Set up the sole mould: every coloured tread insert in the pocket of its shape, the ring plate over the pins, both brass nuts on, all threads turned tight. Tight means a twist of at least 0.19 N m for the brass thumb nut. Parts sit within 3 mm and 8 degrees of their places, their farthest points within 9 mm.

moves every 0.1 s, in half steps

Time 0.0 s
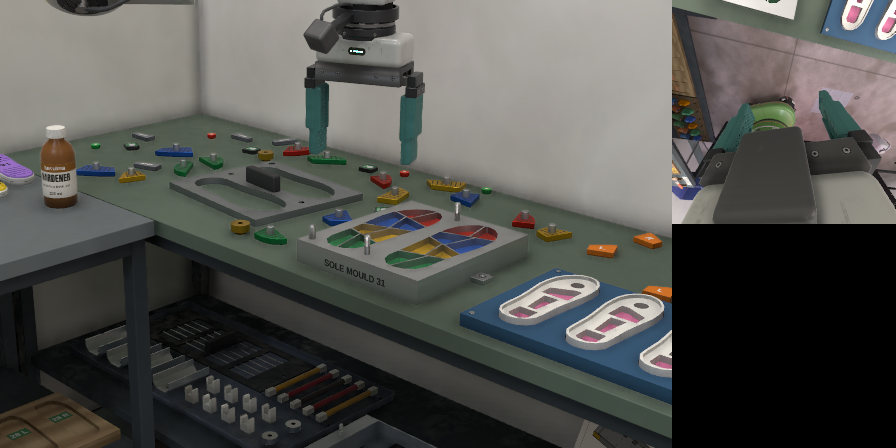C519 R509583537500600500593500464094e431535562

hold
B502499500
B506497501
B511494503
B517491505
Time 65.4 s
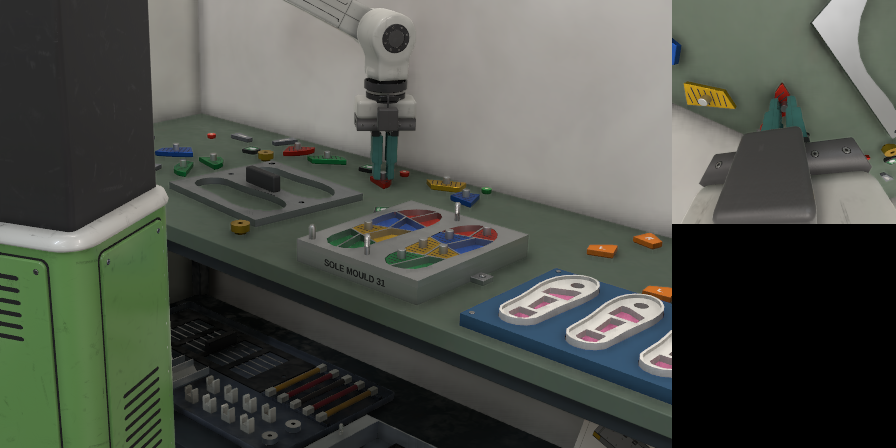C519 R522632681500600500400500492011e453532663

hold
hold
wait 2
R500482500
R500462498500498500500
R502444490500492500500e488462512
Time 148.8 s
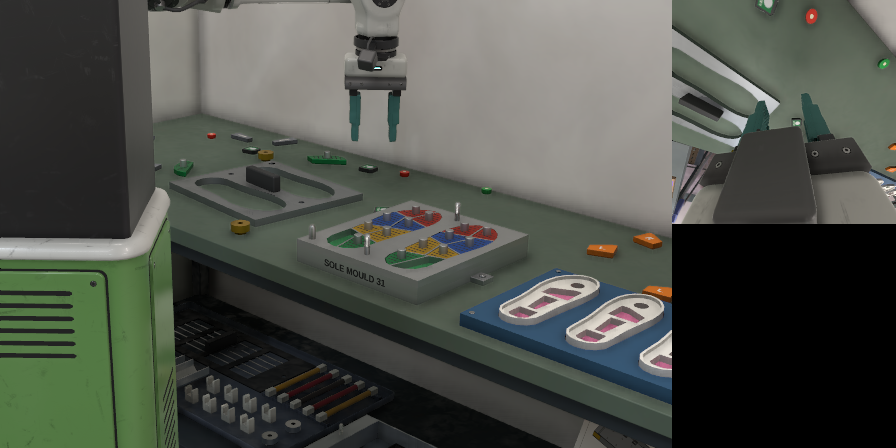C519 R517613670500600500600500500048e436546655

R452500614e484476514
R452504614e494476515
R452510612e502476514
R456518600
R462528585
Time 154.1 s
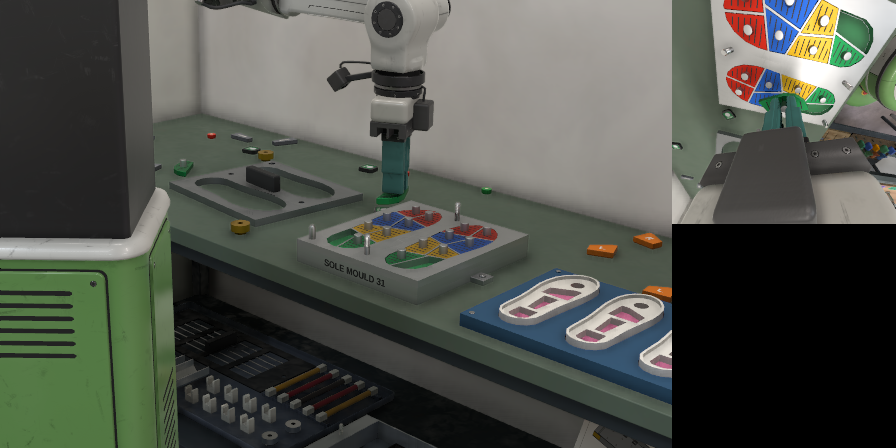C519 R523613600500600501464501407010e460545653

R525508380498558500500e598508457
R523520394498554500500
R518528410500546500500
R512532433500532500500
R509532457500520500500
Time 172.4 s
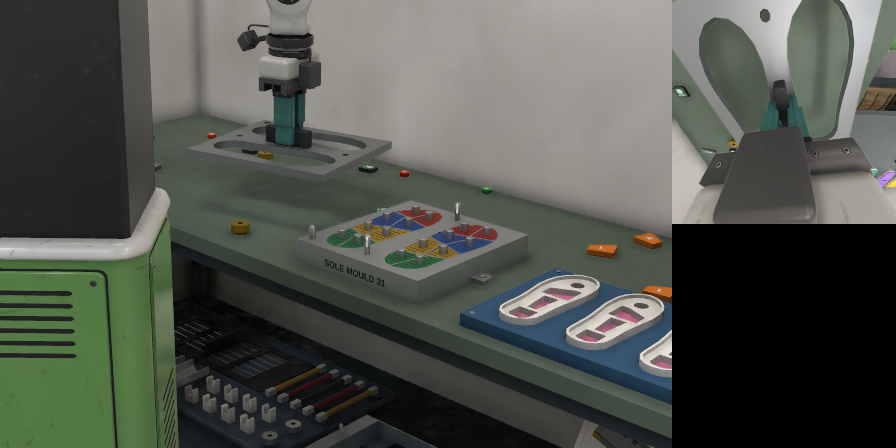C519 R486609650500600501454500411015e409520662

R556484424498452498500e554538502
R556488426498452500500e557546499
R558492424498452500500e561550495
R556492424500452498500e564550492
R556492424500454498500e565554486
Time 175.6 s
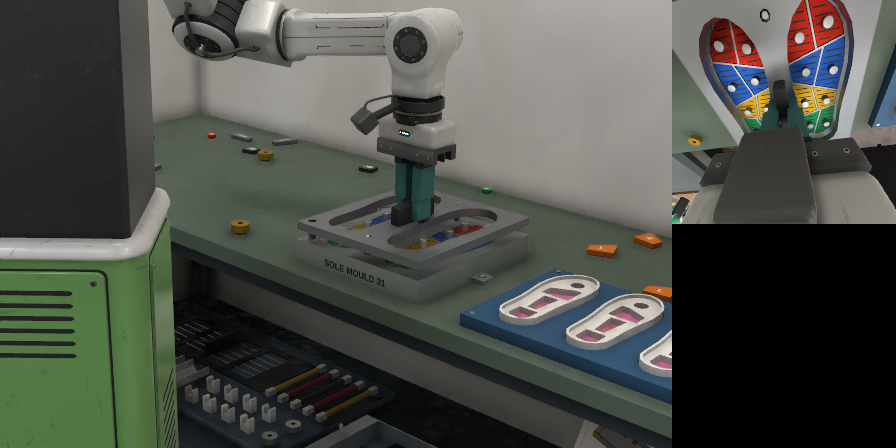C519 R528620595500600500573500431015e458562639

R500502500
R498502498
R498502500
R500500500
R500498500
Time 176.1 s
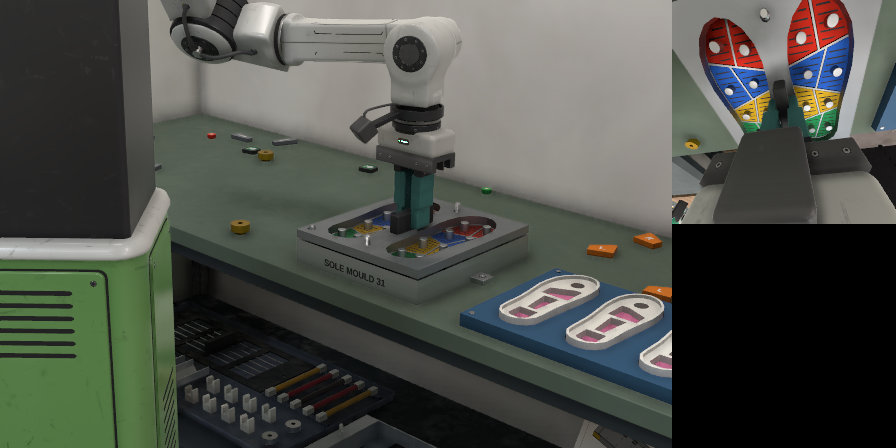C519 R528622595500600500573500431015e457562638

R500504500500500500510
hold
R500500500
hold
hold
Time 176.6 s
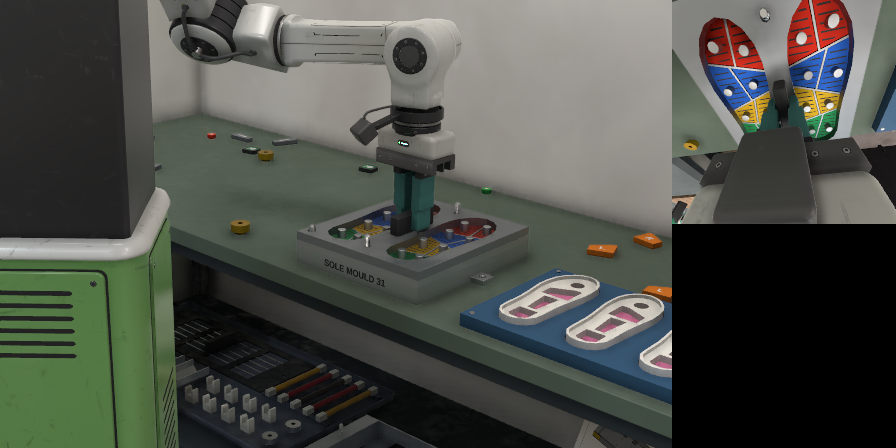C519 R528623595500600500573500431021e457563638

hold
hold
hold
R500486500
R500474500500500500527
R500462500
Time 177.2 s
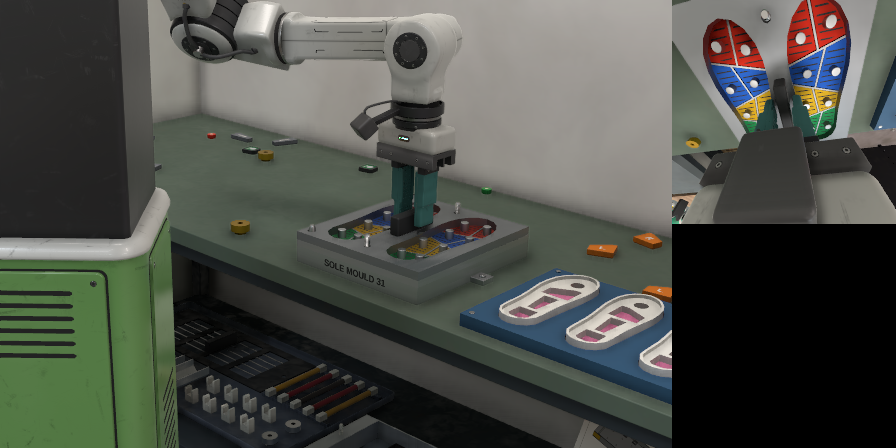C519 R528620595500600500573500431025e458562639

R498458502
R494460513500496500500
R485466530500494500500
R476476553500490500500
R467484572500486500500e443482530
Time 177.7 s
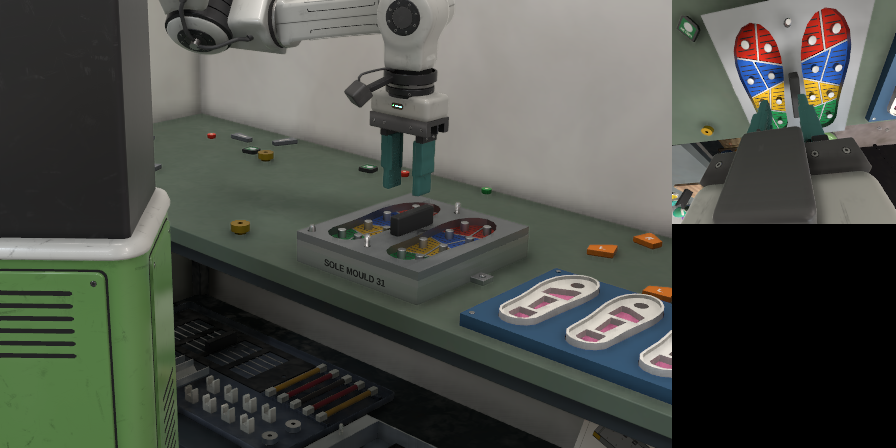C519 R526612599500600500575500434039e453559642

R458490591500484500500e428478531
R451494606500482500500e417478527
R446496611500480502500e412478521
R446498613500478502500e417478515
R448500613500478500500e423478510
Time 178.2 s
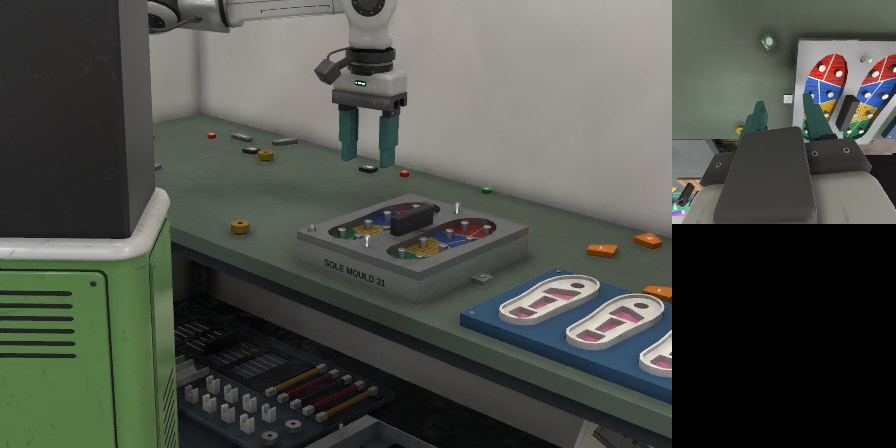C519 R512610628500600500586500449052e432554649

R448500613500478500500e428478507
R448498611502480500500e437478504
R448498611502480500500e445478502
R446500611500480500500e453480501
R446500613500478500500e461480502
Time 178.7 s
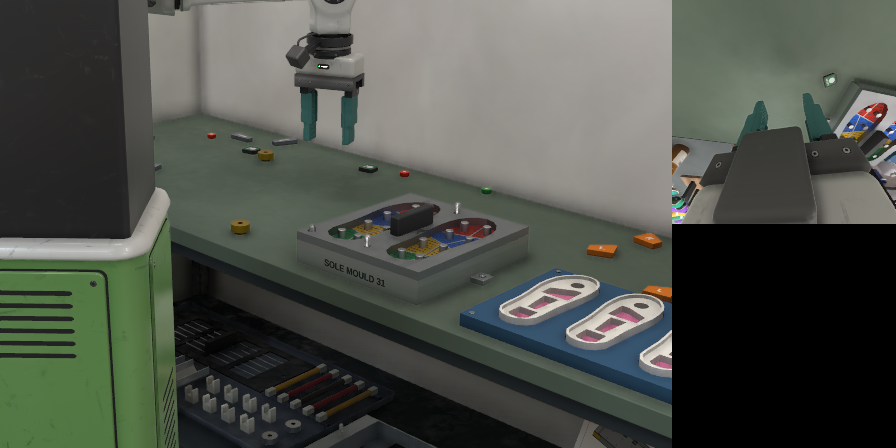C519 R498610658500600500594500466052e416548650

R448500613500478500500e469480505
R448498613502480500500e477480506
R448498611502480500500e485480508
R448500611500478500500e493480509
R448506611500478500500e502482512
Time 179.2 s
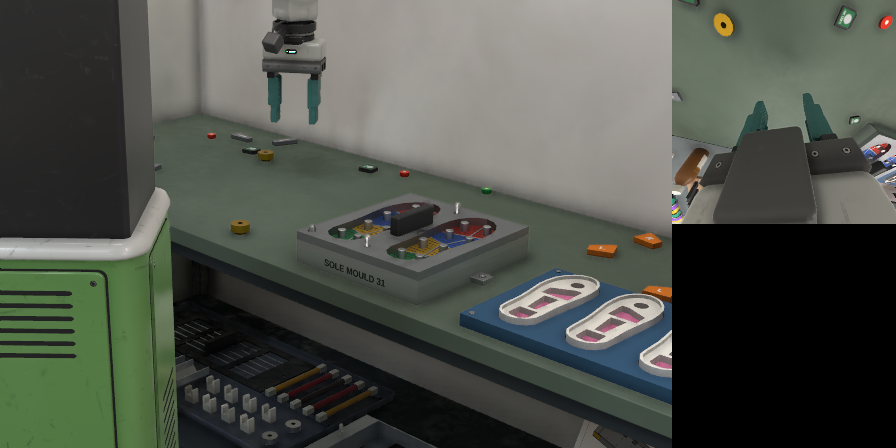C519 R486610685500600500599500483052e410543651

R449514609502480500500e510484514
R454526598502482500500e520490513
R460538585502484500500
R472546560502490500500
R482548538502494500500
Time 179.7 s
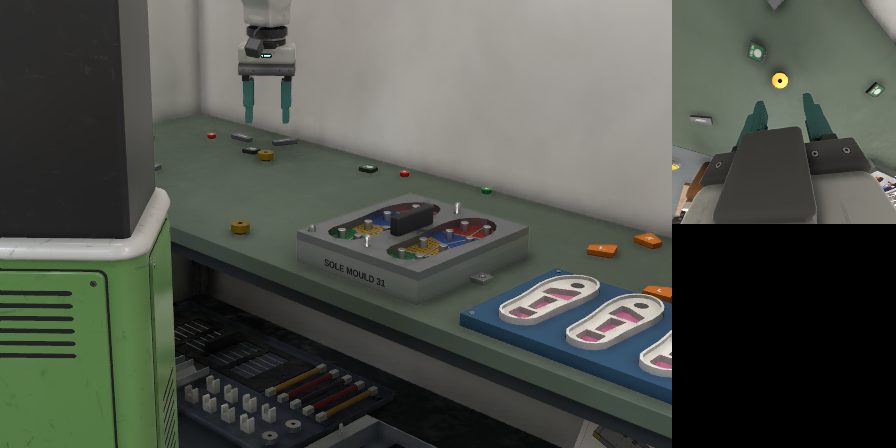C519 R472618712500600500600500500052e416541654

R493540519500496500500
R499528508
R500514502
R500506500502500500500
hold
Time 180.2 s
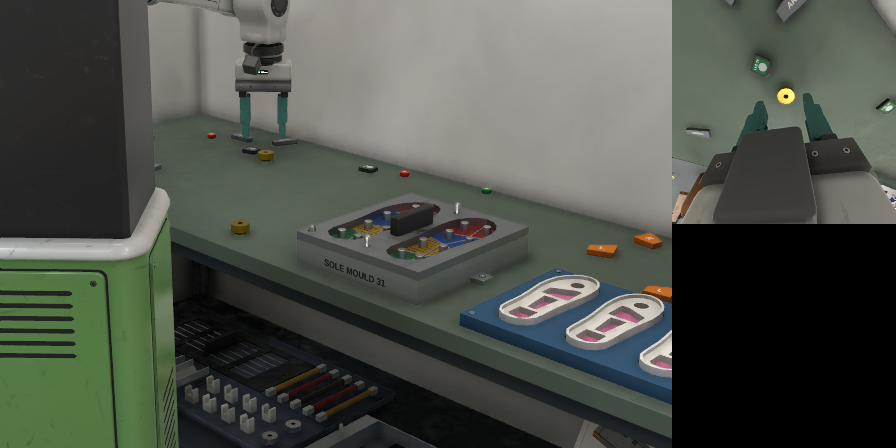C519 R471624715500600500600500502052e420543654

hold
hold
R502512498500500500487
R502528498
R502536498
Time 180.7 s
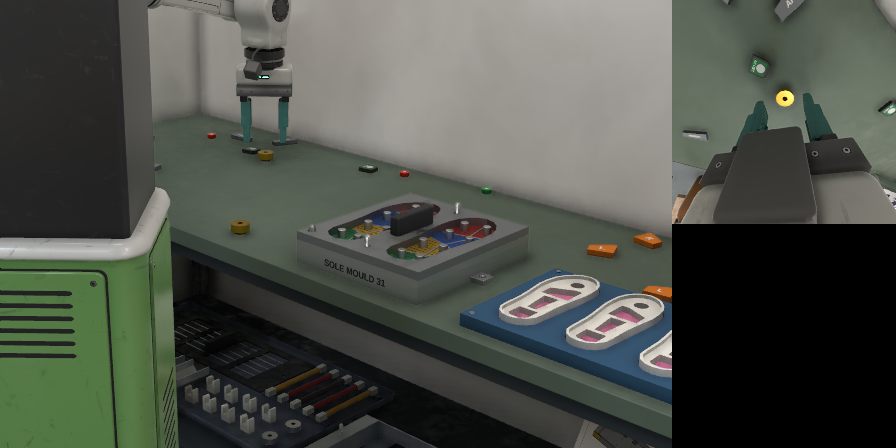C519 R472627715500600500600500502051e421544654

R502536498
R502526500
R502518500
R500508500
hold
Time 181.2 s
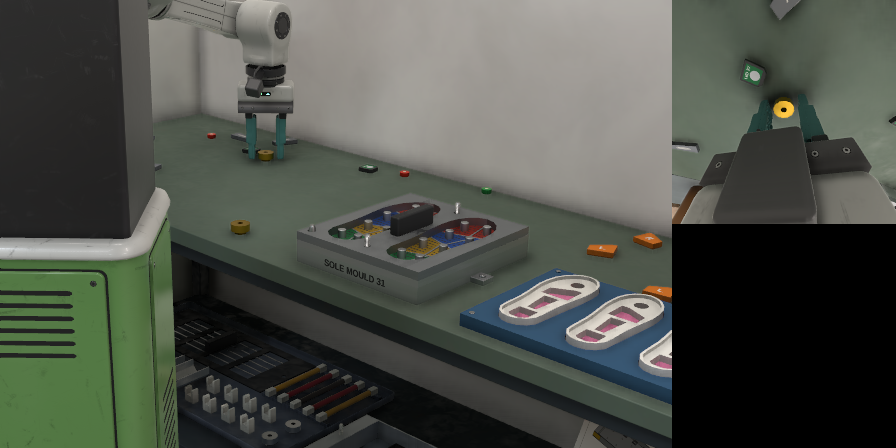C519 R472634715500600500600500502039e424546653

hold
R500498500500500500461
R500500500
hold
hold
hold
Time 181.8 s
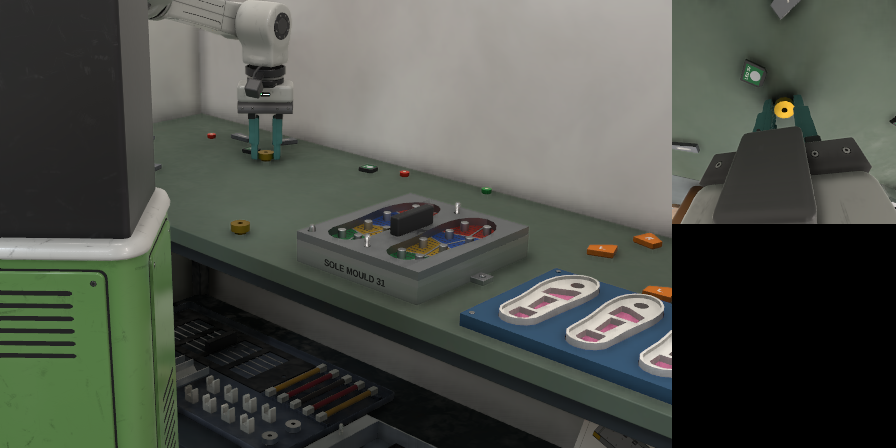C519 R472634715500600500600500502028e424546653

hold
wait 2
R500478498
R501454496e475482506
R508432489500498500500e465476507
R518424474500494500500e465478507
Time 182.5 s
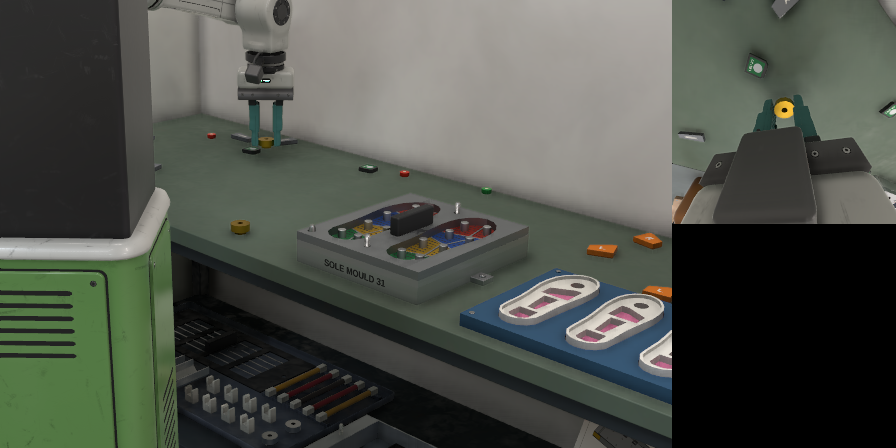C519 R473626714500600500600500503027e420543654

R531428456500490500500
R542440440498488500500
R557456422498484500500
R565470409500482500500
R570482404500482500500e513518492
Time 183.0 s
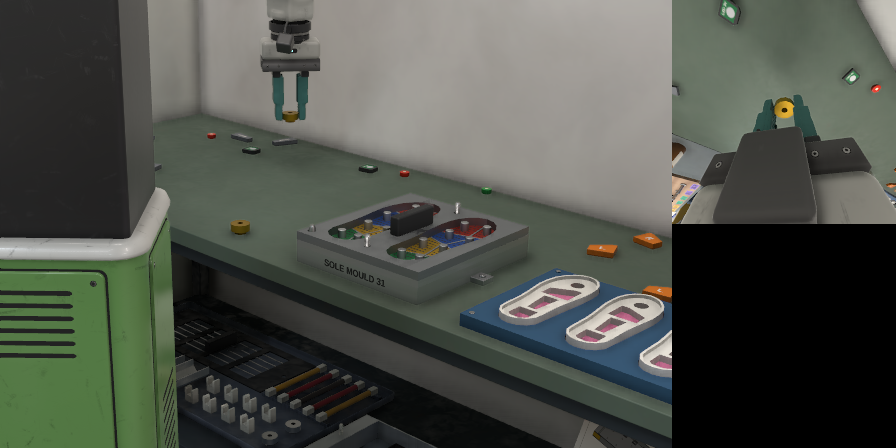C519 R485611696500600501599500515027e415544652

R570490404498480500500e521520493
R570496404498480500500e530526490
R568500403500480500500e534528489
R568500403500480500500
R567500405500480500500
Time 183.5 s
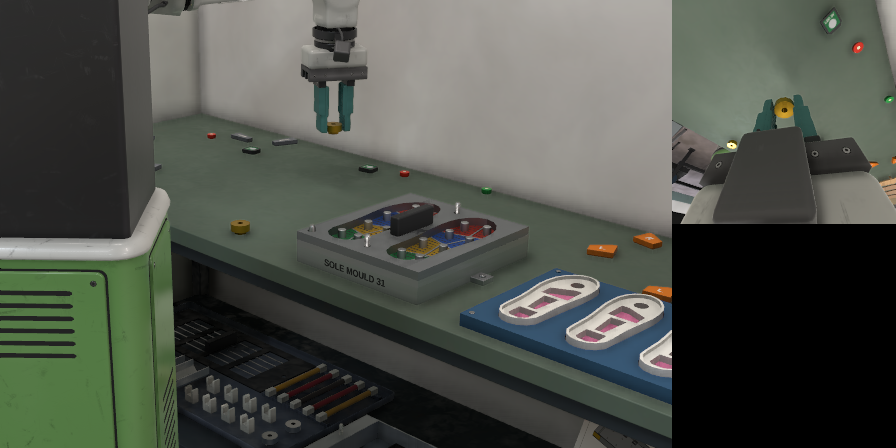C519 R503610671500600501595500533027e423550650

R568500403498482500500
R570500404498482500500e557526487
R569498406500480500500e561522487
R567498405500480500500e565522484
R568500403500480498500e568524478
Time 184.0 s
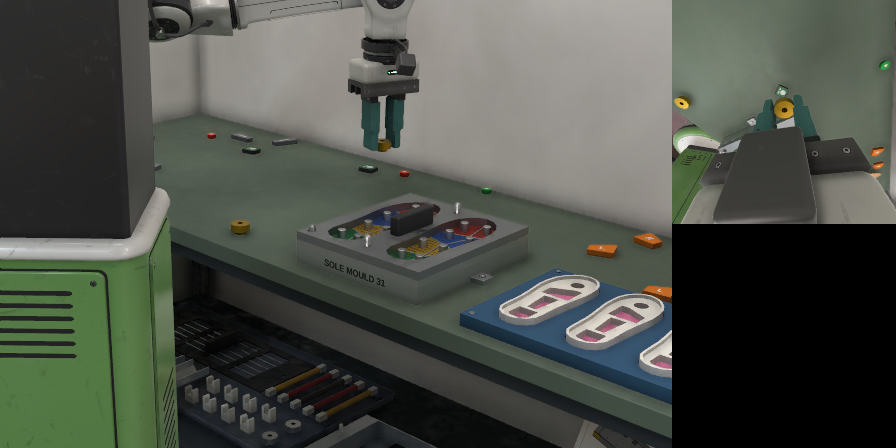C519 R522610646500600500587500549027e439557646

R568500403500480498500e573522475
R570502404500480500500e575520471
R567506405500482500500e578516468
R560514416500484500500e568514466
R550520429500486498500e556514466
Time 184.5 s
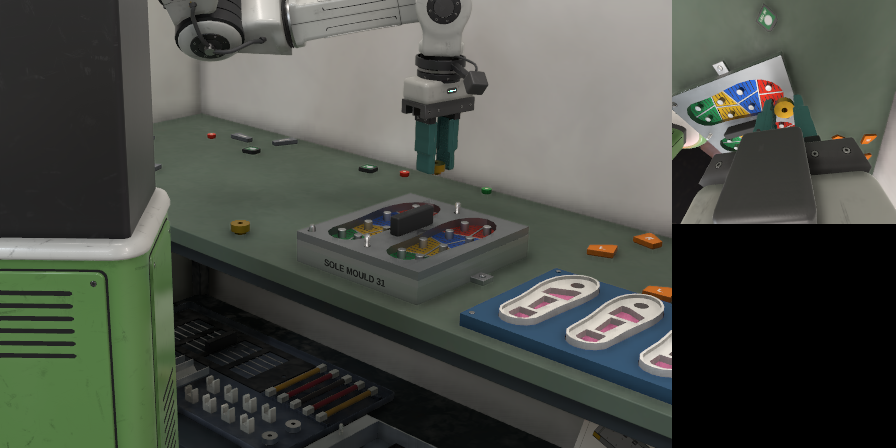C519 R539612621499600500578500563027e459562639

R537522447500490498500e539512474
R525522468500492498500
R513518484
R505512493
R500506498
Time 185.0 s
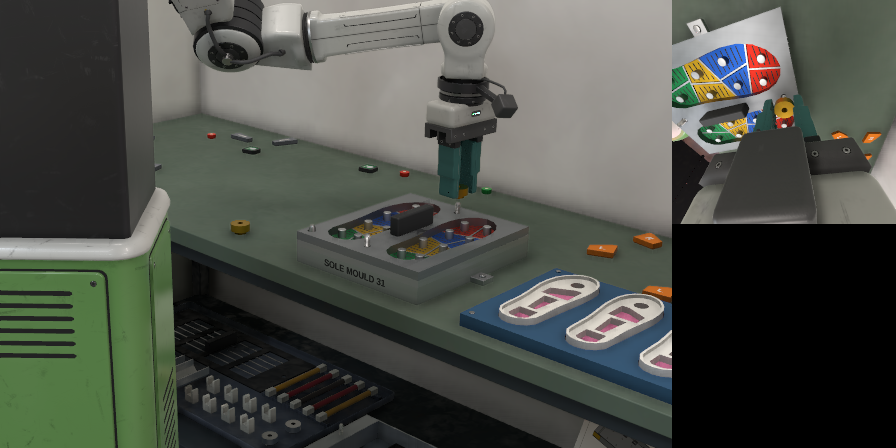C519 R545617613500600500574500568027e465564634

R500504500
hold
hold
hold
R500502500
R500506500
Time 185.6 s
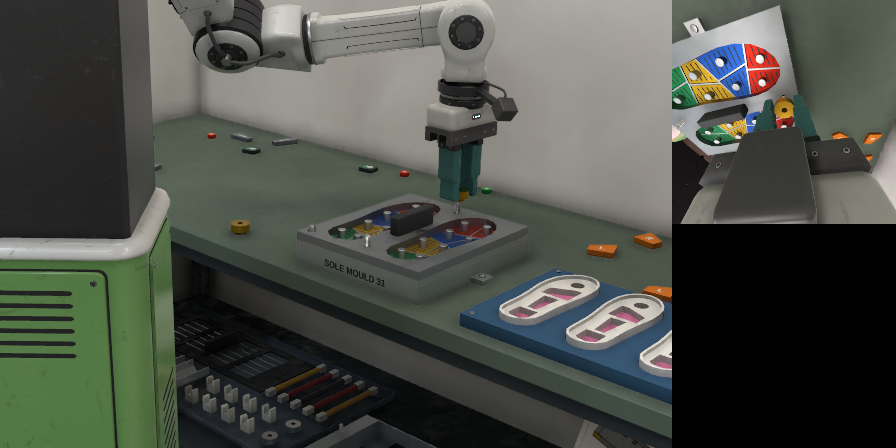C519 R545618613500600500574500568027e465565633

R498508500
R498510500
R500510500
R500512500
R500508500
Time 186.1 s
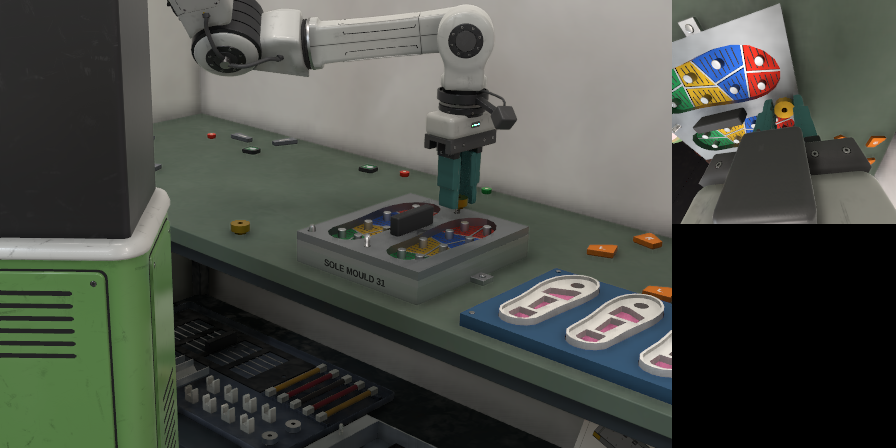C519 R545621613500600500574500568027e464565633

R500506500
R500504502
R500504500
hold
R500500500
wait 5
R500500502500534500500
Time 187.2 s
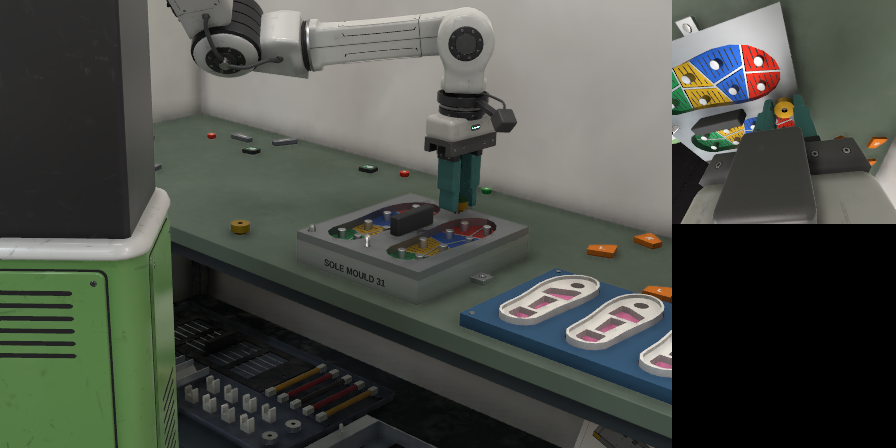C519 R545622613500600500574500568027e464566632

R500500502500572500500
R500500502500598500500e513464536
R500500500500612502500
R500500500500620500500
R498500500500622500500e517456535
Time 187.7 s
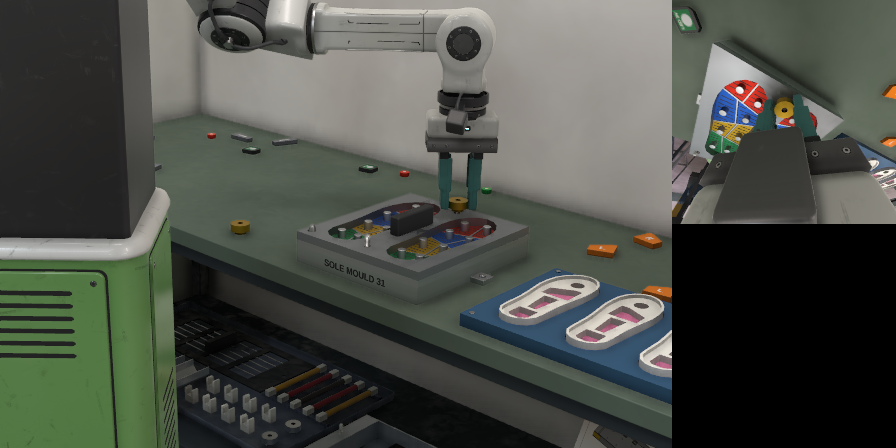C519 R545622613500600500599499487027e467558640

R498500500502620500500
R498500500502620500500
R498500500502620500500e520456527
R498500502502620500500
R498500502502620500500
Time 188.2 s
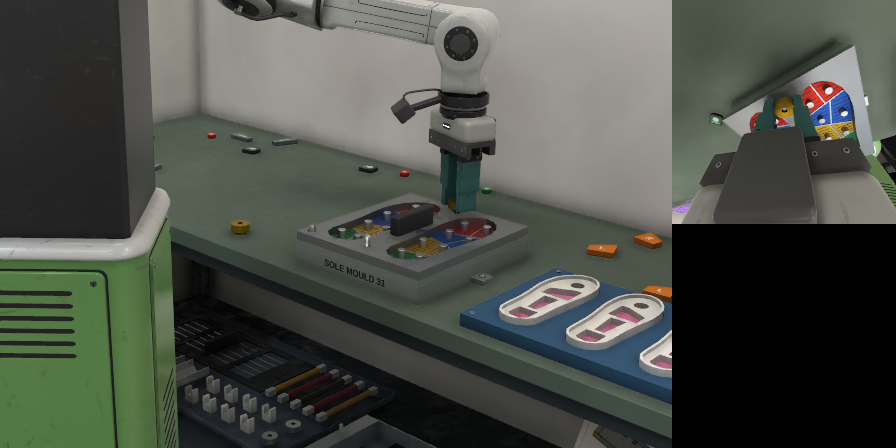C519 R545622613501600500535499406027e472547647

R498500502502622500500e522460518
R498500502502622500500
R498500502502620500500
R498500502502620500500e521462511
R498500502502620500500
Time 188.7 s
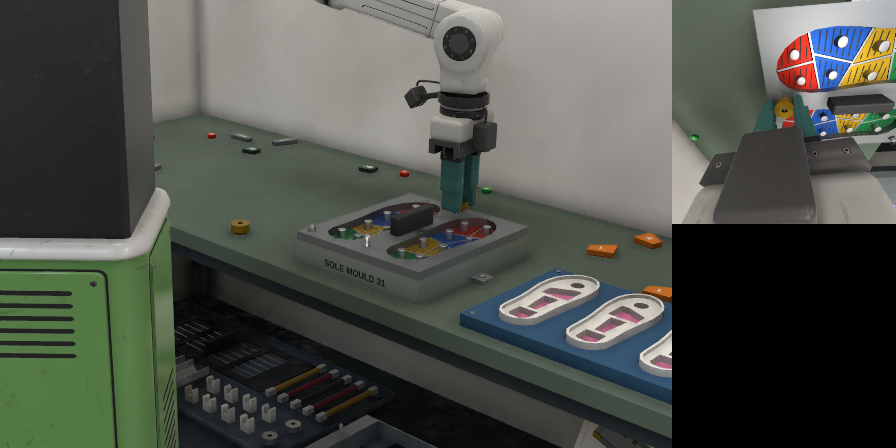C519 R545622613500600499432500426027e477537651

R498500502502620500500
R497500504502620500500e521466507
R499500504502622500500
R499500504502622498500
R499500504500620498500e516470504
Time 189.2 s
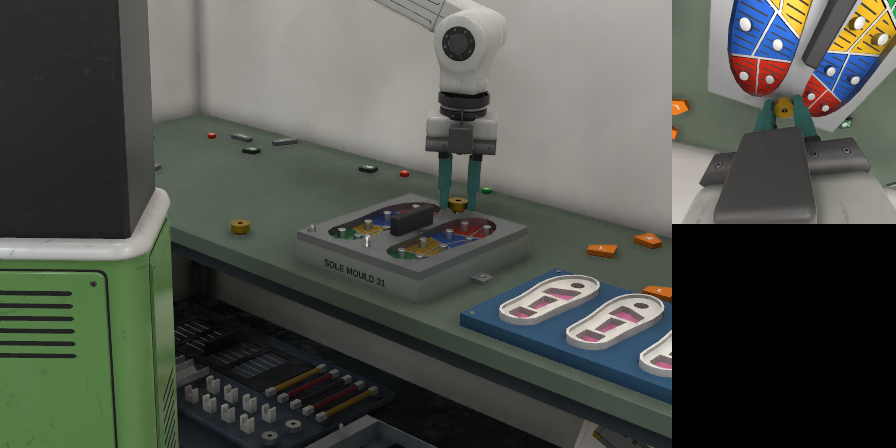C519 R545622613500600500404500527027e481530653

R500500502500620500500
R500500502500620498500
R500500502500614498510e512478502
R502500502500584500509
R502500502500546500500
